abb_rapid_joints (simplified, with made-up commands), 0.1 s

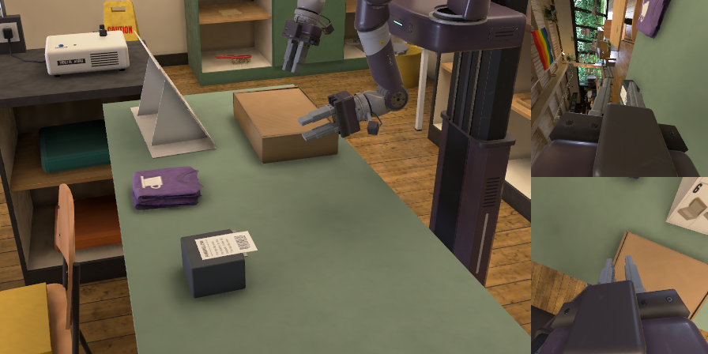R joints -7 18 50 115 -25 -27 -1, 371 -105 264, 35 24 -91, 56 -83 -1, 22. L joints -9 44 93 63 12 -94 -86, 412 179 210, 97 5 -25, -25 -1 -97, 31. Torso joints 955. Base. Camera 816 1520 815, -20 -86 -47, -97 23 -1
T_ROB_R: MoveAbsJ [-7.5,17.8,49.7,114.5,-25.3,-26.8,-1.1], v10, fine, tool0;
T_ROB_R: g_MoveTo 21.8;
T_ROB_L: MoveAbsJ [-9.0,43.9,92.7,62.8,11.6,-94.3,-86.5], v10, fine, tool0;
T_ROB_L: g_MoveTo 30.8;
Set_torso [955.5];
Set_base [0.0,0.0,0.0];

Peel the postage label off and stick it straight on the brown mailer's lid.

T_ROB_R: MoveAbsJ [-7.4,17.7,49.7,114.6,-25.3,-26.9,-1.2], v400, fine, tool0;
T_ROB_L: MoveAbsJ [-9.1,43.9,92.7,62.8,11.8,-94.3,-86.4], v400, fine, tool0;
Set_base [21.5,57.0,0.0];
